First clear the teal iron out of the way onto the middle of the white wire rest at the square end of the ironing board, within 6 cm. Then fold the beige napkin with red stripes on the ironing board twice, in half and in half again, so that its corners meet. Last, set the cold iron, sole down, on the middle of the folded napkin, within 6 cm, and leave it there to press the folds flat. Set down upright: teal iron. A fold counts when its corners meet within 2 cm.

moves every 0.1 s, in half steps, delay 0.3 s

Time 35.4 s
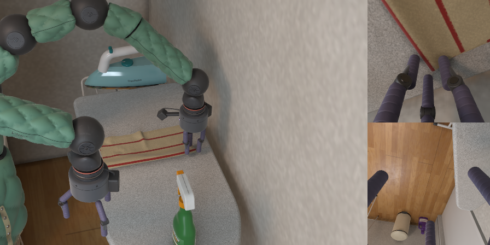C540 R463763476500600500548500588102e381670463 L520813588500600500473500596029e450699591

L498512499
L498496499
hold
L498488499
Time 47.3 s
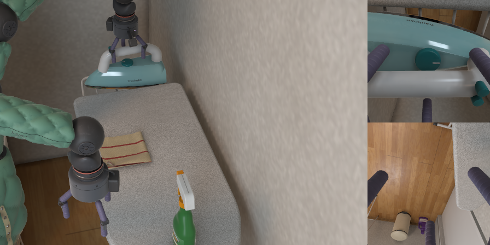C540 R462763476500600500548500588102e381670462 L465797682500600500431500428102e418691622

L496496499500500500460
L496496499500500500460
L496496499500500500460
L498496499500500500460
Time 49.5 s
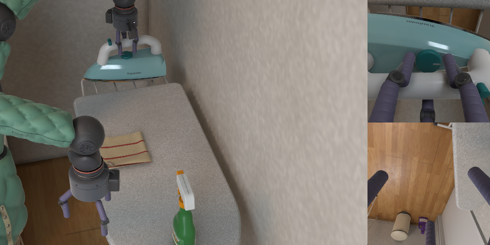C540 R463763476500600500548500588102e381670462 L465788681500600500431500428042e415686619

L506486370500478500500
L508486369498478499500
L509488367498478499500
L509488367498478499500
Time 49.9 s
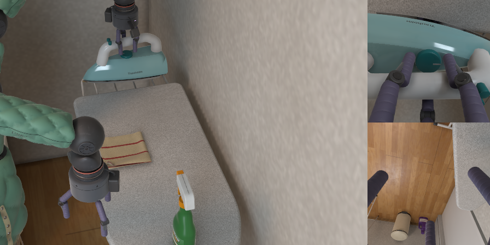C540 R463763476500600500548500588102e381670462 L466780665500600500439500421042e411676608

L508488369500480500500
L506488368498480499500
L506488368498478499500
L507488366498478499500
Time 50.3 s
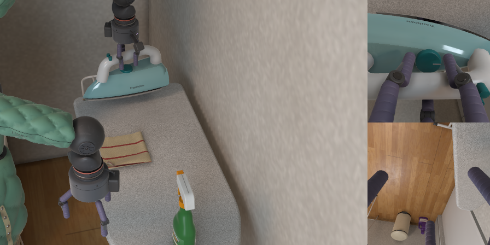C540 R463763476500600500548500588102e381670462 L468780644500600500449500414042e406671600

L507488366500478500500
L509488367500478500500
L506488368498478499500
L508488369498478499500
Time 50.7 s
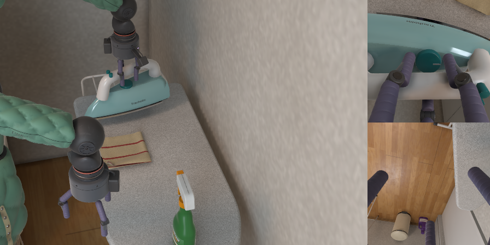C540 R463763476500600500548500588102e381670462 L469780626500600500458500409042e403669596

L508492371498480499500
L506506385499482502500
L504524405499484502500
L501536435e527526494
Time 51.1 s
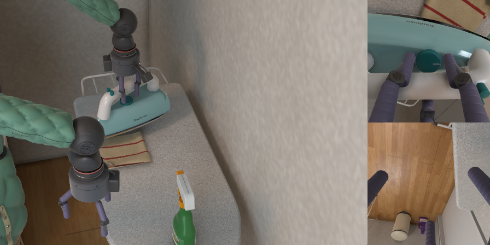C540 R463763476500600500548500588102e381670463 L471780606501600500470500405042e399668592

L500538465e523528494
L498524485e514522496
Le507512498
hold
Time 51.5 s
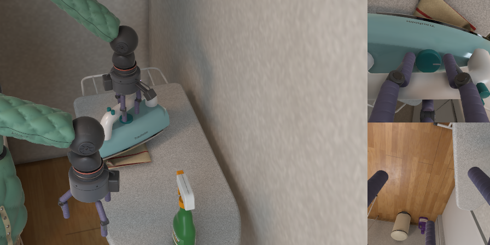C540 R463763476500600500548500588102e381670463 L472785589500600500479500402042e402671590

hold
L496490499
hold
hold
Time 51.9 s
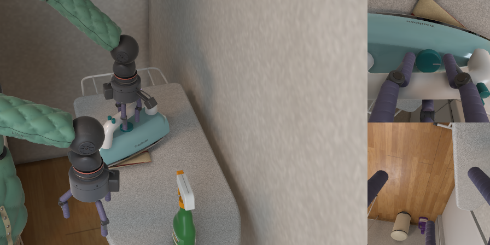C540 R463763476500600500548500588102e381670463 L472788588500600500479500402042e403672590

L496494499
L496498499
L496500499
L496502499
L496502499
L498502499e507512498
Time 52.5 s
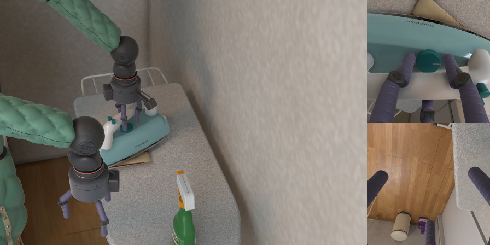C540 R463763476500600500548500588102e381670463 L472789588500600500479500402042e403673590

L498502499
L498502501
L496502501
L496504499
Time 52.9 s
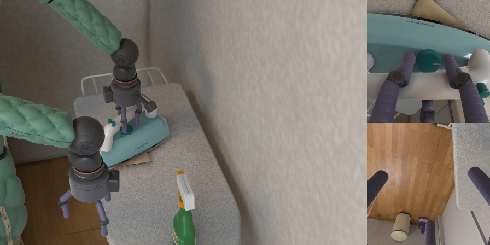C540 R463763476500600500548500588102e381670463 L472791588500600500479500402042e404674590

L496506499
L496488499
hold
hold
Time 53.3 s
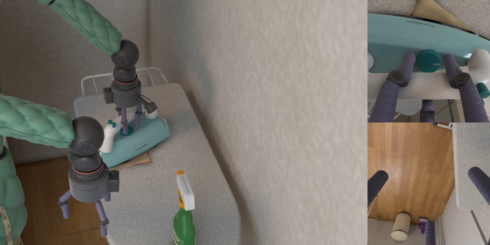C540 R462763476500600500548500588102e381670463 L472792588500600500479500402042e405675590

hold
L496490499
hold
L496498499500500500540
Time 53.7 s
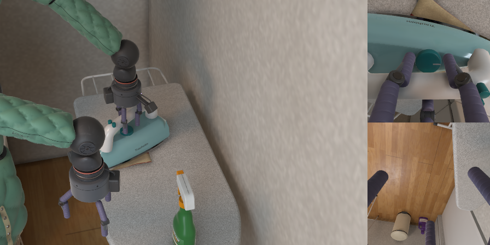C540 R463763476500600500548500588102e382670463 L472791588500600500479500402042e404675590

L496498499500500500540
L496498499500500500540
L496496499500500500540
L496496499500500500540
L496498499500500500537
hold
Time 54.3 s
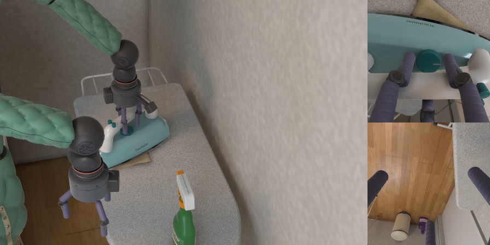C540 R462763476500600500548500588102e381670463 L472791588500600500479500402044e404675590

hold
L496488499500500500503
L496470499
L498444499500500500506
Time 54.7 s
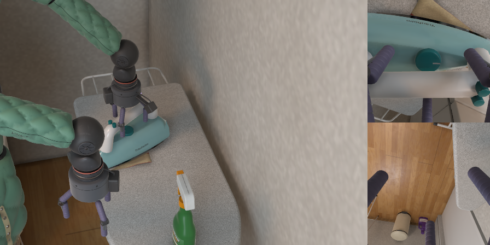C540 R462763476500600500548500588102e382670463 L472791588500600500479500402092e404675590

L496418499
L498396499
L496382499
L496386499
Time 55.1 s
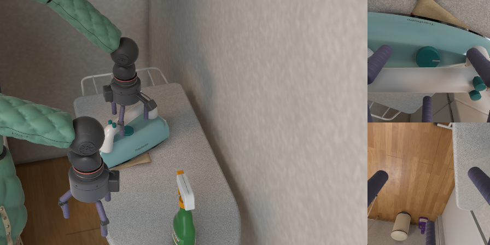C540 R463763476500600500548500588102e382670463 L472788588500600500479500402100e403674590

L496402499
L496430499
L498458499
hold
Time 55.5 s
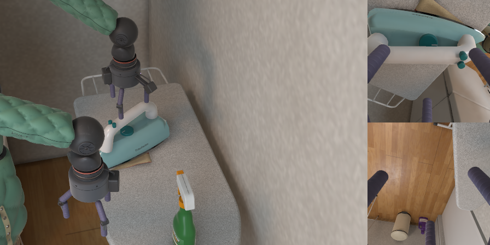C540 R462763476500600500548500588102e382670463 L472772588500600500479500402101e395669589

hold
hold
hold
hold
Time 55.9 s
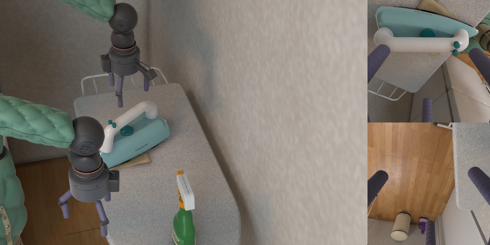C540 R463763476500600500548500588102e382670463 L472764588500600500479500402101e392667589

hold
hold
L496496499
hold
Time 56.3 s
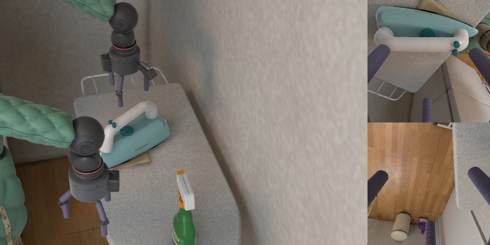C540 R463763476500600500548500588102e382670463 L472764588500600500479500402101e392667589

hold
hold
hold
hold
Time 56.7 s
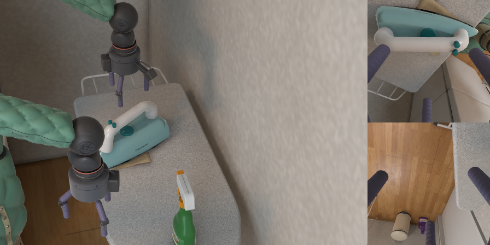C540 R463763476500600500548500588102e382670463 L472764588500600500479500402101e392667589

done
